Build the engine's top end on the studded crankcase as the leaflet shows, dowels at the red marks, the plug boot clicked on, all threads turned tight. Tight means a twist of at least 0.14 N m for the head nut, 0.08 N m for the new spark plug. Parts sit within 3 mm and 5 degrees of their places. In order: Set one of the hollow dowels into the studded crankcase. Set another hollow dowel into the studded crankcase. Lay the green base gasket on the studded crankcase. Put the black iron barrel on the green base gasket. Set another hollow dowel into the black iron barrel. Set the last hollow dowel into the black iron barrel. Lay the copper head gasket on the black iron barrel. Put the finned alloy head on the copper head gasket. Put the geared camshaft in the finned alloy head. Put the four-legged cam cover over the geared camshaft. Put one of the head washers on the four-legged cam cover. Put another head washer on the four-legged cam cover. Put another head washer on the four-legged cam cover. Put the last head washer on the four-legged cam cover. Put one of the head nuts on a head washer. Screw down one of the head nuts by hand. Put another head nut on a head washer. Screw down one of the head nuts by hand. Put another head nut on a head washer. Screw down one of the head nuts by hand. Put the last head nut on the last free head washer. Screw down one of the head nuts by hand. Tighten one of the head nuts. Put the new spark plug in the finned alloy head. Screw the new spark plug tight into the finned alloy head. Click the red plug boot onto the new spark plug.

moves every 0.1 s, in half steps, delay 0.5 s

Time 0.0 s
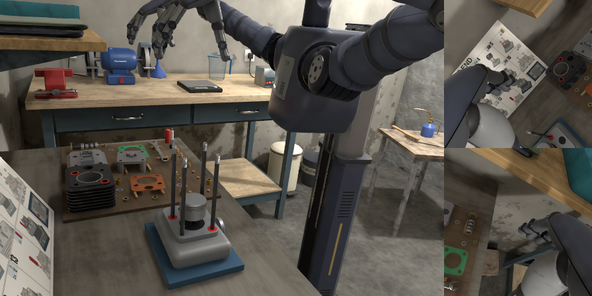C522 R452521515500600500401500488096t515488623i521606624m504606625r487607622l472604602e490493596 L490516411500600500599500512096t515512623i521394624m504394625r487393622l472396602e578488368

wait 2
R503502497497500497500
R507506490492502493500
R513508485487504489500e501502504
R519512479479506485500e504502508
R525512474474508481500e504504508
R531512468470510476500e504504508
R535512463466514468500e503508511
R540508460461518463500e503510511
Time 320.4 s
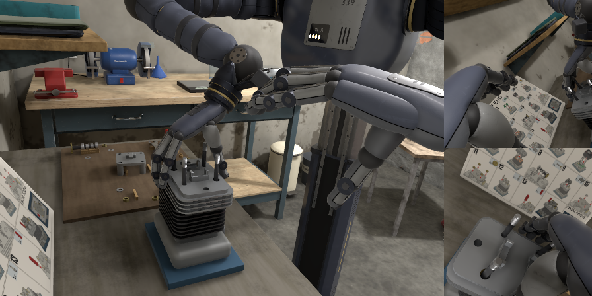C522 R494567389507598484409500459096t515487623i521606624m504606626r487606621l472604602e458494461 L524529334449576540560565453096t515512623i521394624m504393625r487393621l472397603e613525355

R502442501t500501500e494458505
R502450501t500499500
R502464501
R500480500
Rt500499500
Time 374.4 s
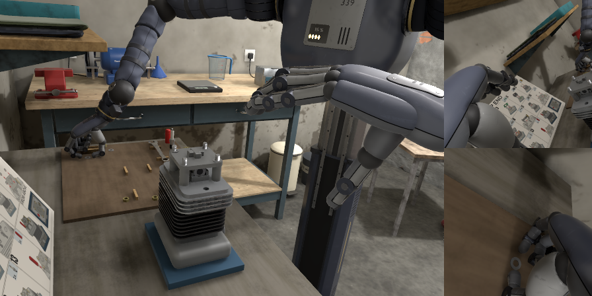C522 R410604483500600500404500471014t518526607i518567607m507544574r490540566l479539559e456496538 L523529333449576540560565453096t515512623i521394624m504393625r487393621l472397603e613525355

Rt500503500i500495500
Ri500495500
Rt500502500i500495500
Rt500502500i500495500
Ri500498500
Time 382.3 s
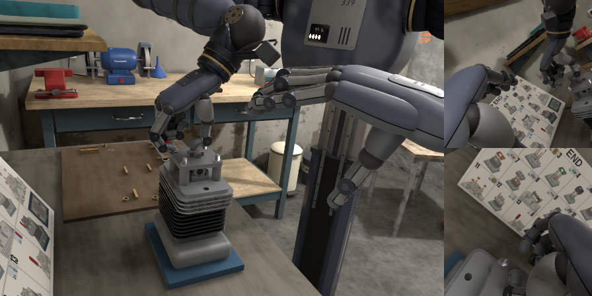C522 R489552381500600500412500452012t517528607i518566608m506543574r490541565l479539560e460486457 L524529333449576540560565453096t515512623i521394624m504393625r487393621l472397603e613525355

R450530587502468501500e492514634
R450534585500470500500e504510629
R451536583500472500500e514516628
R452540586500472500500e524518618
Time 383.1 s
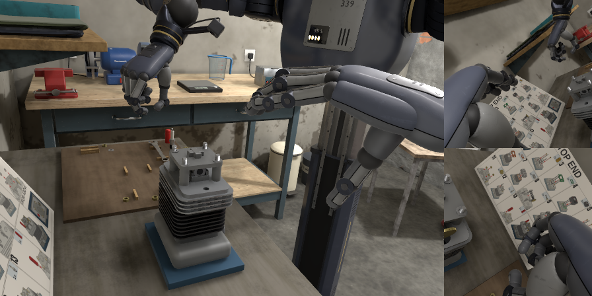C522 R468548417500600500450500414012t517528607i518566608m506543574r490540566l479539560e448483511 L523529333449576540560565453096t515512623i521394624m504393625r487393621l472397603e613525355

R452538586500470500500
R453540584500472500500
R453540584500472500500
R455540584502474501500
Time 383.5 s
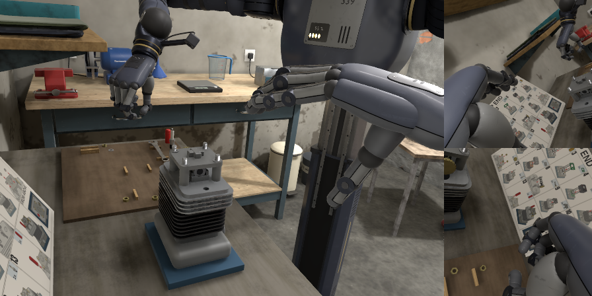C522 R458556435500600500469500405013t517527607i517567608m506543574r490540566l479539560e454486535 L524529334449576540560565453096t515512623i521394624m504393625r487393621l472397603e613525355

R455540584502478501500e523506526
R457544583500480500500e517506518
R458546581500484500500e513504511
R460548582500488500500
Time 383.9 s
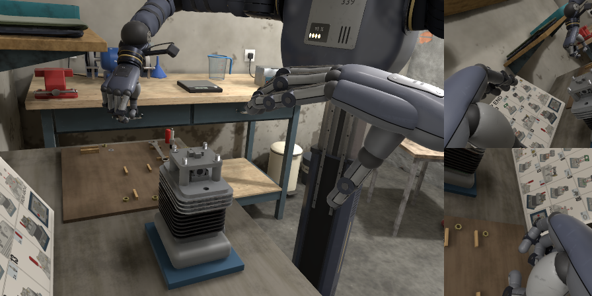C522 R448565454500600500489500401013t517527607i517567608m506543574r490540566l479539560e463488551 L524529334449576540560565453096t515512623i521394624m504393625r487393621l472397603e613525355

R460550582500492500500
R460552580
R463552577
R470552564
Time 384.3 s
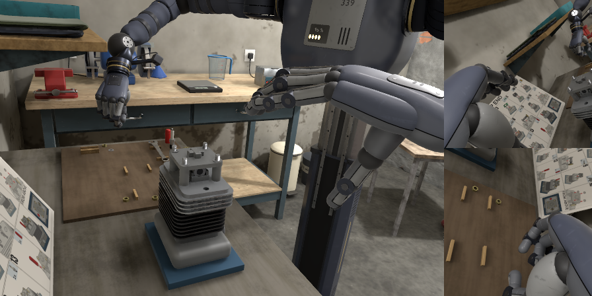C522 R438574473500600500506500400013t517527607i517567608m506543574r490540566l479539560e468489557 L524529334449576540560565453096t515512623i521394624m504393625r487393621l472397603e613525355

R477552547
R487546527
R495536509e486510477
R499520502e493508489
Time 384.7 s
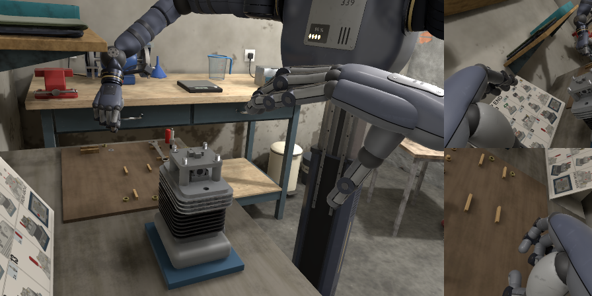C522 R429585491500600500512500401013t517527607i517567608m506543574r490540566l479539560e468489557 L524529334449576540560565453096t515512623i521394624m504393625r487393621l472397603e613525355

Re499502497
hold
hold
hold
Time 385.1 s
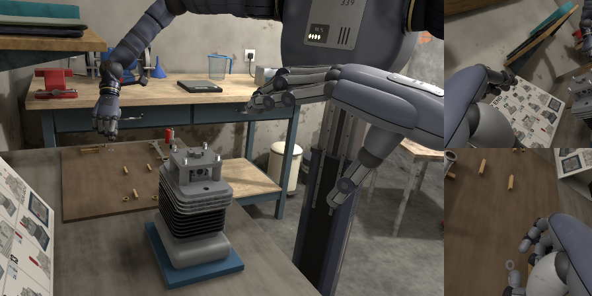C522 R424595501500600500512500401013t517527607i517567608m506543574r490540566l479539560e464490551 L524529334449576540560565453096t515512623i521394624m504393625r487393621l472397603e613525355

hold
R501500498
hold
hold
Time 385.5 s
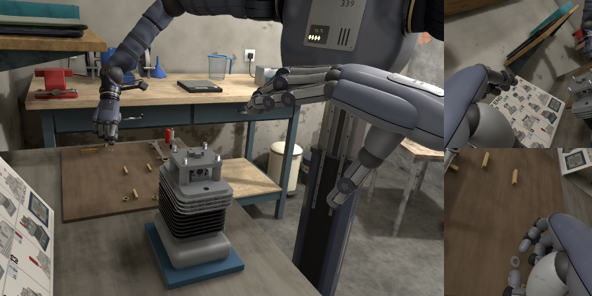C522 R424599502500600500512500401013t517527607i517567608m506543574r490540566l479539560e463491550 L524529334449576540560565453096t515512623i521394624m504393625r487393621l472397603e613526355

hold
R497504497
R494508494
R495512494
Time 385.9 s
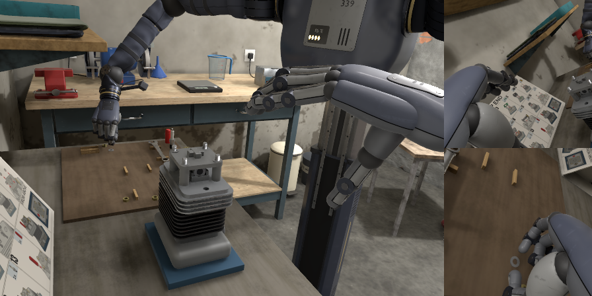C522 R424599502500600500512500401013t517527607i517567608m506543574r490540566l479539560e463491550 L524529333449576540560565453096t515512623i521394624m504393625r487393621l472397603e613526355

R494516494
R492518491
R494518492
R496514492
R497508497
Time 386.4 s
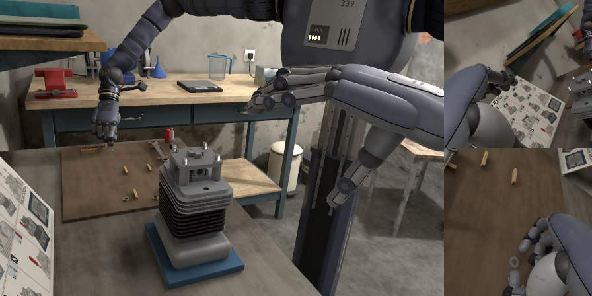C522 R423599501500600500512500401013t517527607i517567608m506543574r490540566l479539560e462492549 L524529334449576540560565453096t515512623i521394624m504393625r487393621l472397603e613526355

hold
hold
Rt501504500i501496500
Rt501505500i501495500
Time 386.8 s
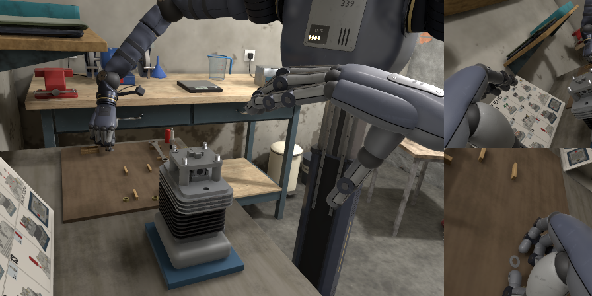C522 R422603499500600500512500401013t517527607i517567608m506543574r490540566l479539560e461496547 L524529334449576540560565453096t515512623i521394624m504393625r487393621l472397603e613526355

Ri500495500
Ri500495500
Rt500501500i501495500
Rt500502500i501495500
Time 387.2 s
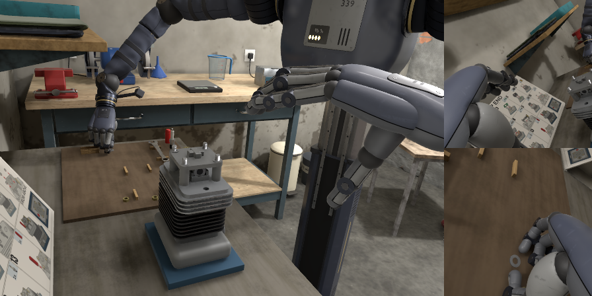C522 R422604499500600500512500401013t517527607i517567608m506543574r490540566l479539560e461497546 L524529334449576540560565453096t515512623i521394624m504393625r487393621l472397603e613526355

Rt500503500i501495500
Rt499503500i500495500
Rt500500499i500498499
Rt500503497i500497497m500500497r500500497l500500498
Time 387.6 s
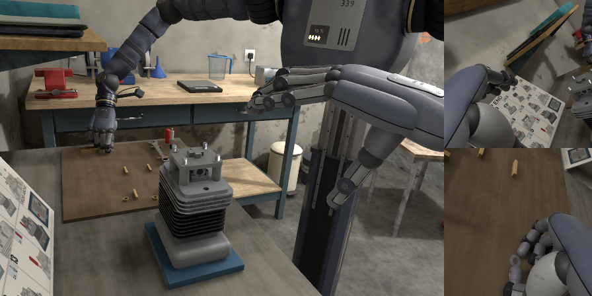C522 R422604499500600500512500401005t518532607i518561608m506543574r490540566l479539560e461497546 L524529334449576540560565453096t515512623i521394624m504393625r487393621l472397603e613526355

Rl500500497
Rt501505498i501495498m500500497r500500497
Rt500504498m500500497r500500497l501500497
Rm500500497r500500497
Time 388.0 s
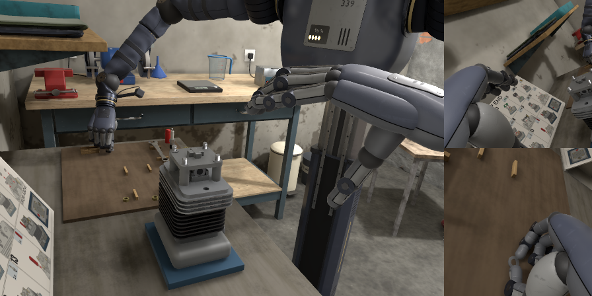C522 R422604499500600500512500401002t517533608i518557609m506543574r490540566l479539560e461497546 L524529333449576540560565453096t515512623i521394624m504393625r487393621l472397603e613526355

Rm500500497r500500497l501501498
R502500501m500500497r500501497l500500498
R503488499
R506474495500498500500m500501498l500501498
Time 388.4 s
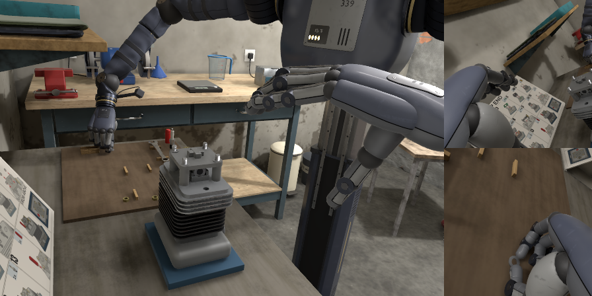C522 R421604499500600500512500401002t518533607i518558608m506543571r490540563l479539557e461497546 L523529334449576540560565453096t515512623i521394624m504393625r487393621l472397603e613526355

R519464485500490500500
R535462475500482500500m500501498r499501499
R549460463500476500500
R558456455501472498500
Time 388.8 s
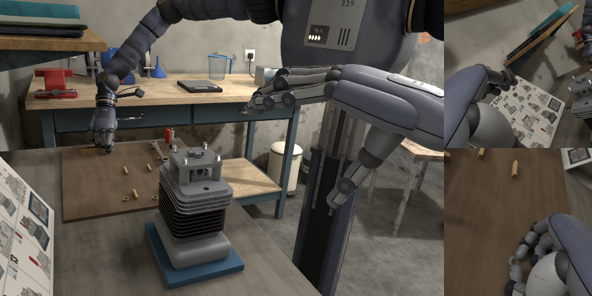C522 R422604499500600500512500401002t518533607i519558609m506543567r490540560l479540554e461497546 L524529334449576540560565453096t515512623i521394624m504393625r487393621l472397603e613526355

R561454454501470498500
R559456453500470500500
R559456451500470500500
R560456450499470497500
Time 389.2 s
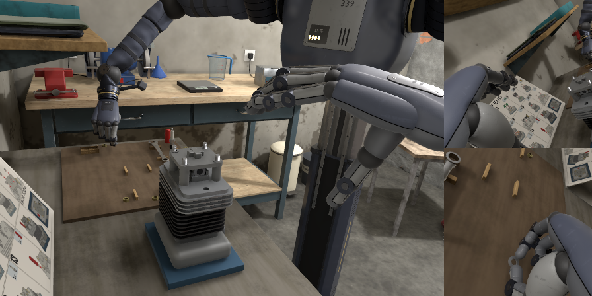C522 R426597496500600500519500402003t518533607i518558609m506545565r490541558l479541553e463493550 L524529334449576540560565453096t515512623i521394624m504393625r487393621l472397603e613526355

R560456450499470497500
R560458450501470498500
R557458446500470500500
R555458446500470500500
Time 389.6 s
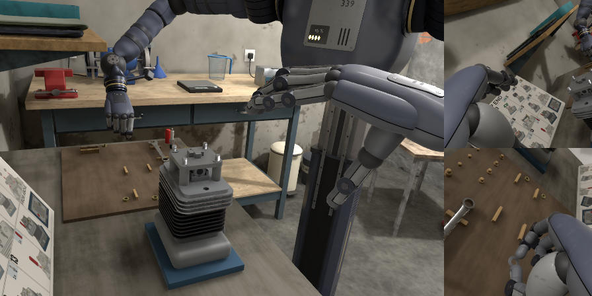C522 R438588486500600501540501408003t518533607i518558609m506545564r490542558l479541552e465490553 L524529334449576540560565453096t515512623i521394624m504393625r487393621l472397603e613526355

R555458446501470498500
R553458443499470497500
R552458441498468499500
R551458438500468500500
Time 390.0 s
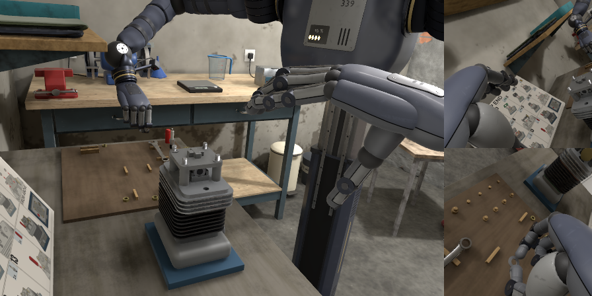C522 R453577473500600501562500422003t518533607i518558609m506545564r490542558l479541552e464489552 L524529334449576540560565453096t515512623i521394624m504393625r487393621l472397603e613526355

R549460438501470498500
R548462435501470498500
R544466432500468500500
R543468430500466500500
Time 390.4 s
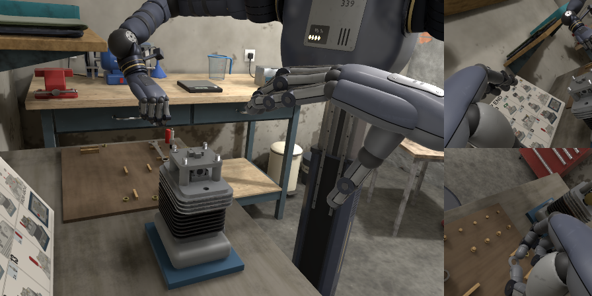C522 R465568461500600500578500438003t518533607i518558609m506545564r490542558l479541552e460492546 L524529334449576540560565453096t515512623i521394624m504393625r487393621l472397603e613526355

R542474427501466498500e476510396
R539478422498468499500t500503499i501494496r500501499
R537482422498468499500
R537486422500468500500
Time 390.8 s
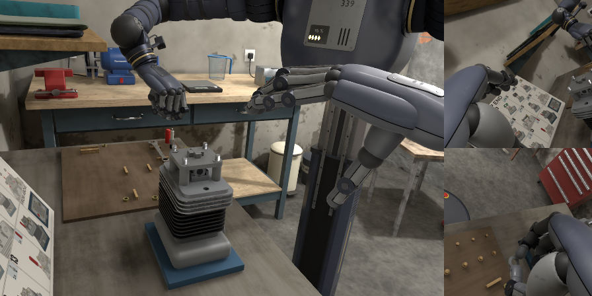C522 R475559447500600500591500458003t518533607i518558609m506545564r490542558l479541553e454496533 L524529334449576540560565453096t515512623i521394624m504393625r487393621l472397603e613526355

R535488421500468500500
R534488418500468500500e515502385
R534490418500468500500e523496386
R533490420497468501500e530494390
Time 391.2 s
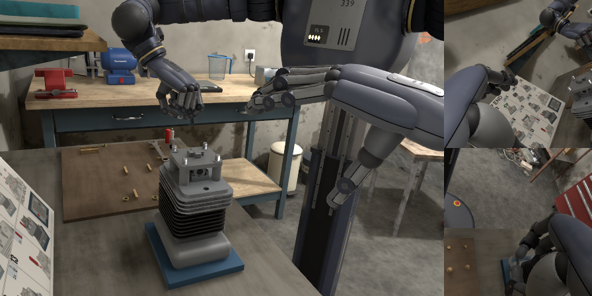C522 R484554430500600500598500483003t517533607i518557608m506545564r490542557l479541552e448499511 L523529333449576540560565453096t515512623i521394624m504393625r487393621l472397603e613525355

R530492430497470501500e534496406
R526498443500476500500e535500423
R515510465500486500500e524502449
R507522483497494501500
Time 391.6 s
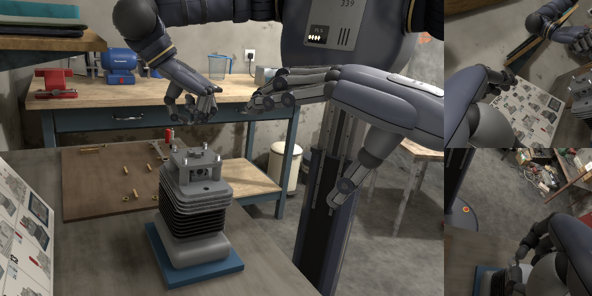C522 R490551415501600501600499504003t517532608i519557608m506545564r490542557l479541552e450501486 L523529334449576540560564453096t515512623i521394624m504393625r487393621l472397603e613526355

R501516496497498501500
Rt501505497i501496498
hold
hold
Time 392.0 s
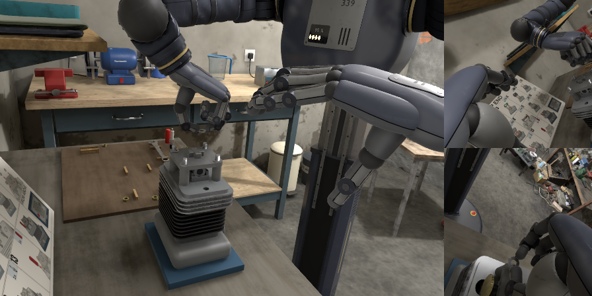C522 R497550398501600501596499527003t517532608i519557608m506545564r490542557l479541552e457500465 L524529333449576540560565453096t515512623i521394624m504393625r487393621l472397603e613525355

hold
R500500500
R502502501
R505506497
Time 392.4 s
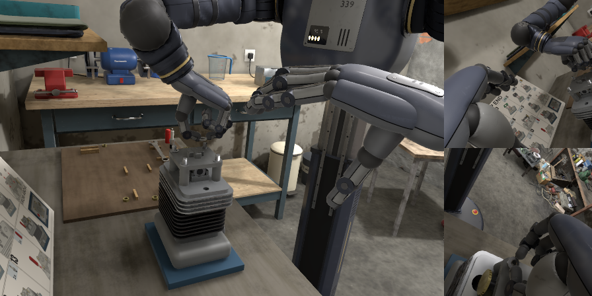C522 R498553397500600500596500529003t518532608i519557608m506545564r490542557l479541552e458501462 L523529334449576540560565453096t515512623i521394624m504393625r487393621l472397603e613526355

R507510498
R504514499
R503514499
R500514500
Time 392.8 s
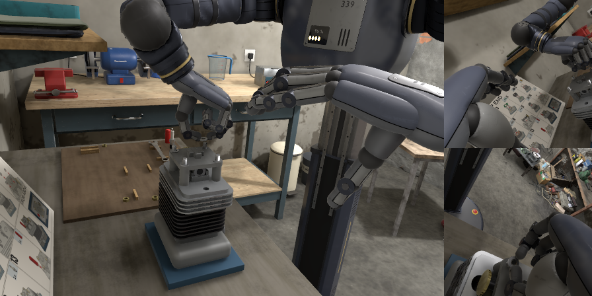C522 R498553397500600500596500529003t518533607i519557608m506545564r490542557l479541552e458501462 L524529333449576540560565453096t515512623i521394624m504393625r487393621l472397603e613526355

R499510502t500502499i500498499
Rt499500500i500499500
Rt500498500i500502500
R500500500t500496501i500503500
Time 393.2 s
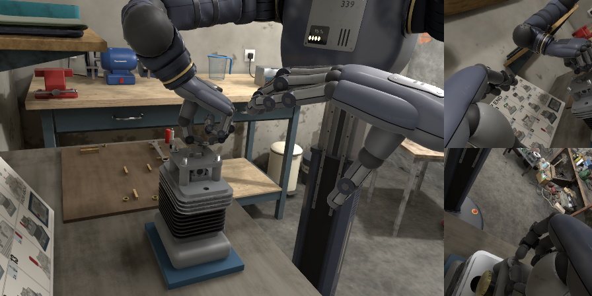C522 R499555397500600500596500529003t518533607i519557608m506545564r490542557l479541552e459503462 L524529333449576540560565453096t515512623i521394624m504393625r487393621l472397603e613526355

Rt501495500i500505500
Rt500494500i499508500m500499503r500500502l500500502
Rt500494500m500499506l500498503
Rt499498500m500500506r500498506l501497503
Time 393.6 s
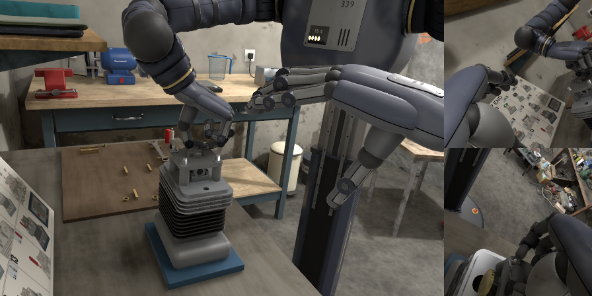C522 R499557397500600500596500529003t518533607i519557608m506545564r490542557l479541552e459504462 L524529333449576540560565453096t515512623i521394624m504393625r487393621l472397603e613526355

Rt500501500m500500506l501498503
Rt500502499m500500504r500500504
Rm500500503r500500502l500500502
Rt500502500r500500502
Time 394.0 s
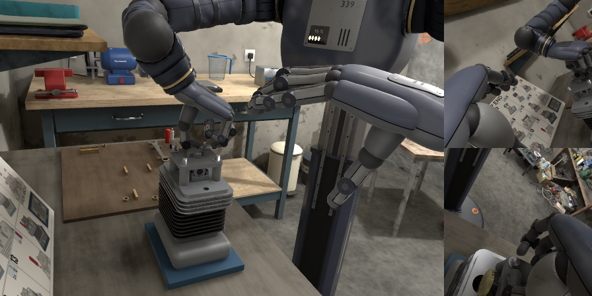C522 R499557397500600500596500529011t518528607i518562608m506544565r490542558l479541553e459504462 L524529333449576540560565453096t515512623i521394624m504393625r487393621l472397603e613526355

R500500500t500501500m500500501l500500501
Rr500500502l500501501
hold
R499490502l500501501
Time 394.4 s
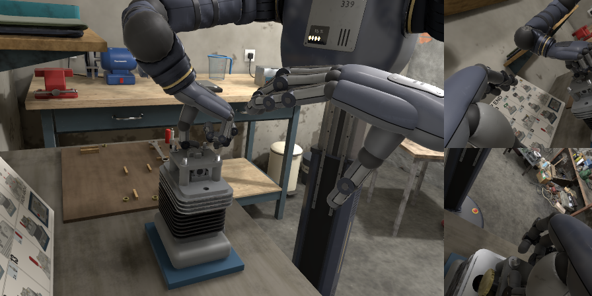C522 R499557397500600500596500529014t518527606i518567608m506544573r490541564l479538557e459504462 L524529333449576540560565453096t515512623i521394624m504393625r487393621l472397603e613526355

R500474506500504500500
R497462522500512500500
R495460542500524500500
R490476558501532498500
R485504562501534498500e468500589
R481530559500532500500e476504585
R481544555502528501500
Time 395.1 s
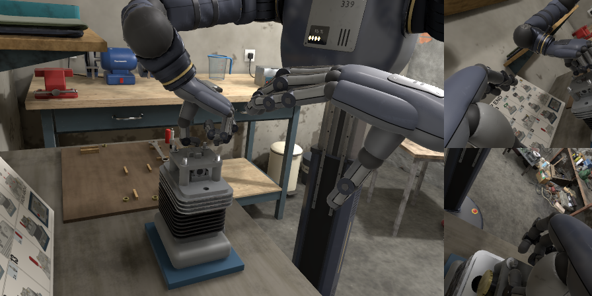C522 R499555397500600500596500528012t518528606i518567608m506544574r490541566l478539559e458503463 L524529333449576540560565453096t515512623i521394624m504393625r487393621l472397603e613526355

R480554550503526499500
R476562551500526500500
R469570551500528500500
R461578551500530500500
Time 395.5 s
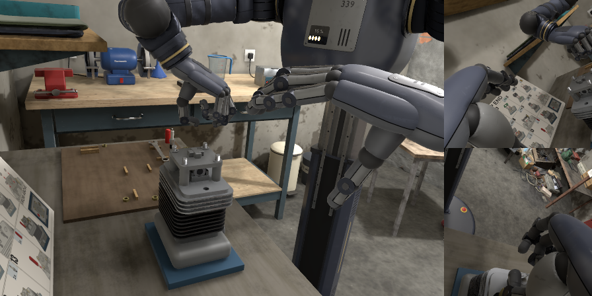C522 R497550406500600500600500510012t518528606i518567608m506544574r490541566l478539559e452501478 L524529333449576540560565453096t515512623i521394624m504393625r487393621l472397603e613526355

R450580545500532500500e506516569
R441580536500534500500e507510559
R432576525500534500500
R422568515500532500500
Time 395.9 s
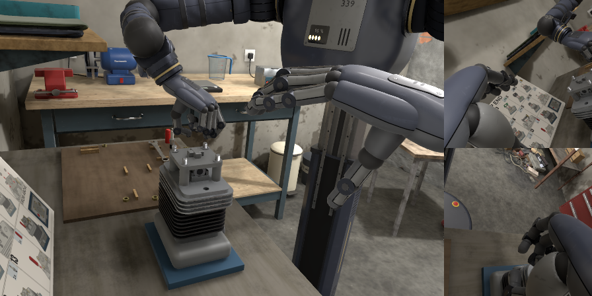C522 R492562420500600501599500486012t518528606i518567608m506544574r490541566l478539559e449505495 L524529333449576540560565453096t515512623i521394624m504393625r487393621l472397603e613526355

R413552504499528502500
R408536492499522502500
R414526486499516502500
R429524486499512502500
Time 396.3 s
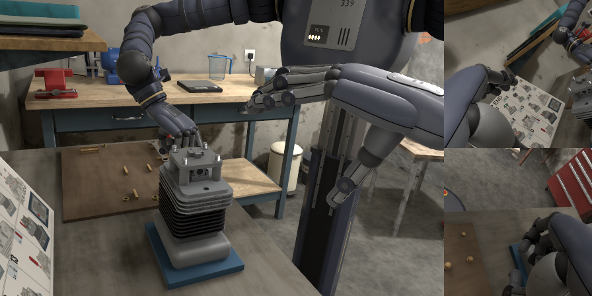C522 R482579429501600501593500462012t518528606i518567608m506544574r490541566l478539559e450508510 L524529334449576540560565453096t515512623i521394624m504393625r487393621l472397603e613525355

R455528490500508500500
R478534495
R494528500e502508488
hold
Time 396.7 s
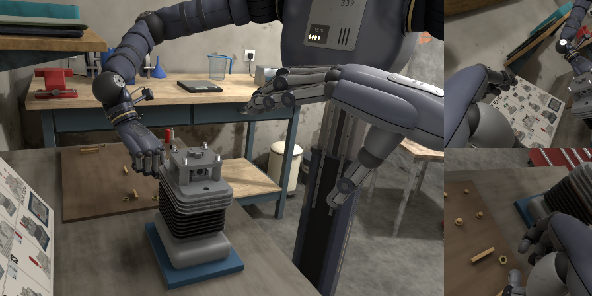C522 R466590431501600501583500445012t518528606i518567608m506544574r490541566l478539559e452512513 L524529334449576540560565453096t515512623i521394624m504393625r487393621l472397603e613525355

hold
hold
hold
R502508494500498500500
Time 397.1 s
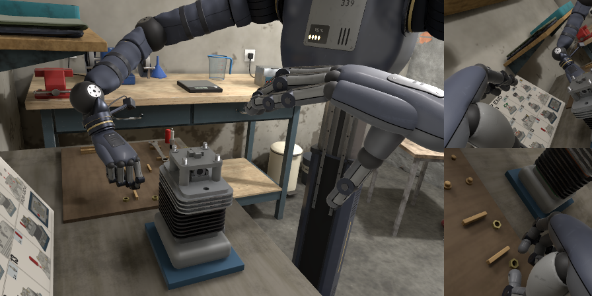C522 R452596429501600501579500438012t518528606i518567608m506544574r490541566l478539559e453516508 L523529333449576540560565453096t515512623i521394624m504393625r487393621l472397603e613525355

R502514488
R503518484500496500500
R502518486
R504518489
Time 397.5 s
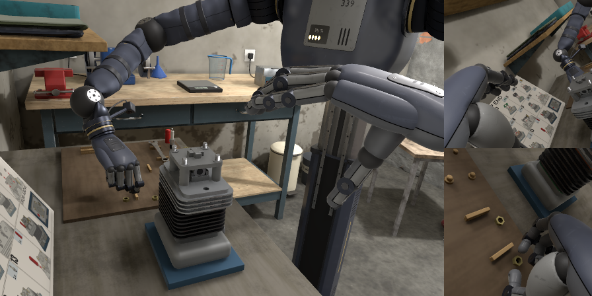C522 R452599429501600501579500438012t518528606i518567608m506544574r490541566l478539559e452516507 L524529334449576540560565453096t515512623i521394624m504393625r487393621l472397603e613526355

R500514492499500502500
R501508496
hold
hold
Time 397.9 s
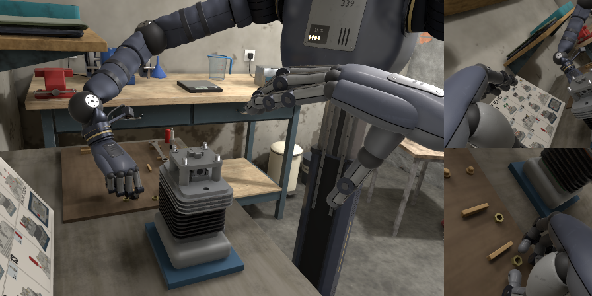C522 R452601427501600501580500440012t518528606i518567608m506544574r490541566l478539559e453518504 L524529334449576540560565453096t515512623i521394624m504393625r487393621l472397603e613526355

Rt500504500i500496500
Rt500505500i500495500
hold
Ri501495501
hold
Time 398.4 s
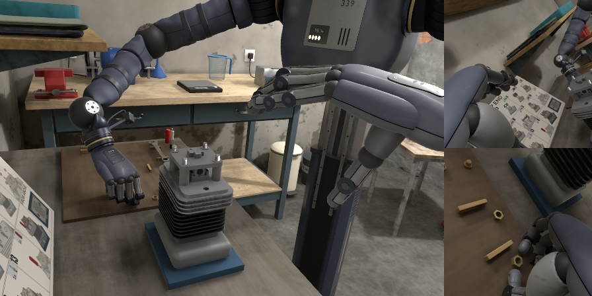C522 R453604425500600500580500440012t518528606i518566608m506544574r490541566l478539559e454520502 L524529334449576540560565453096t515512623i521394624m504393625r487393621l472397603e613526355

Rt500502500i501495500
Rt500502500i500495500
Rt500499499i500499499
Rt500501498i500498498m500500499r500500498l501500499
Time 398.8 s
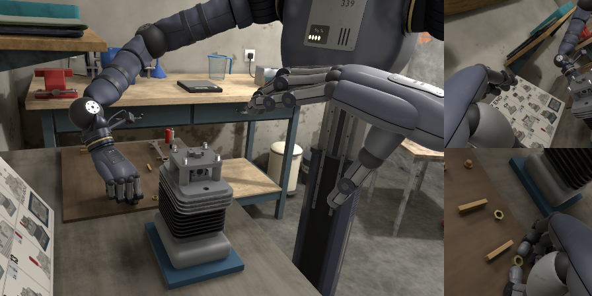C522 R453604425500600500580500440006t518532607i518562607m506544574r490541566l478539559e454520502 L524529333449576540560565453096t515512623i521394624m504393625r487393621l472397603e613526355

Rt501503498i501497498m500500497r500500497l501500497
hold
Rt500503499m500500497r500500497l501500497
Ri500496499m500500497r500500497
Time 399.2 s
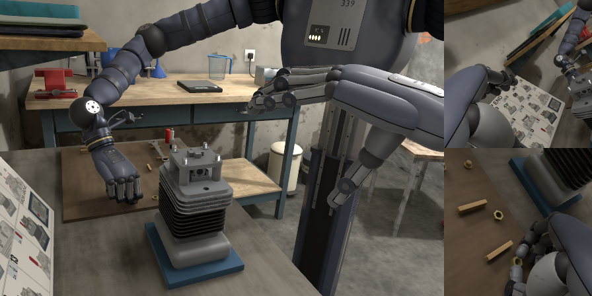C522 R453604425500600500580500440003t517533607i519558608m506544574r490541566l478539559e454520502 L524529333449576540560565453096t515512623i521394624m504393625r487393621l472397603e613526355

Rm500500497l500500498
Rm500500497r500500497l500500498
R500500500
R500488500m500500497r500501498l500501498
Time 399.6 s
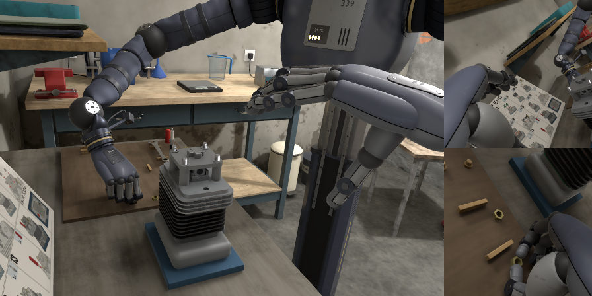C522 R453604425500600500580500440002t518534606i519558607m506544571r490540563l479539557e454520502 L524529334449576540560565453096t515512623i521394624m504393625r487393621l472397603e613526355

R506472502
R522458505
R541452509m500501499r499501499l500501499
R560444515
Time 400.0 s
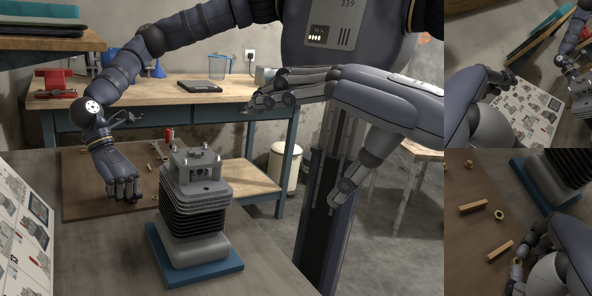C522 R453604425500600500580500440002t518534606i518558608m506544568r490540561l479539554e454520502 L524529334449576540560565453096t515512623i521394624m504393625r487393621l472397603e613526355

R572436516500498500500e490460539
R579434514501492498500
R583436509501484498500
R585442502501468498500
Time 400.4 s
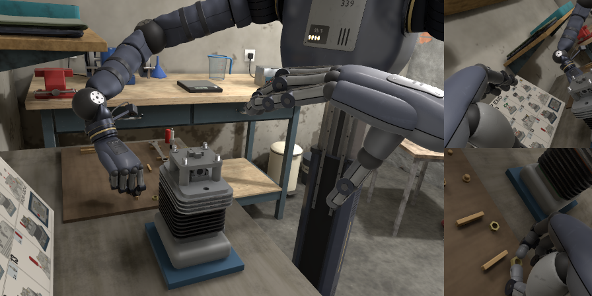C522 R456598426500600500580500440002t518534606i518558608m506544565r490541559l479540552e453517505 L523529333449576540560565453096t515512623i521394624m504393625r487393621l472397603e613526355

R586444493501456498500
R582452486501446498500
R572458478500440500500e495494421
R557454465500438500500
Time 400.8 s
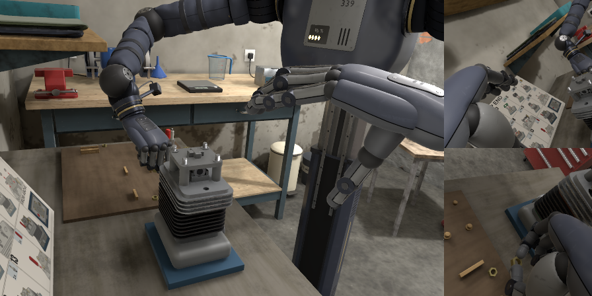C522 R472584429500600500582500443002t518534606i518558608m506545564r490542558l478541552e451509513 L524529334449576540560565453096t515512623i521394624m504393625r487393621l472397603e613526355

R542448454501438498500
R522440442501440498500
R505434430500442500500
R492432426500448500500
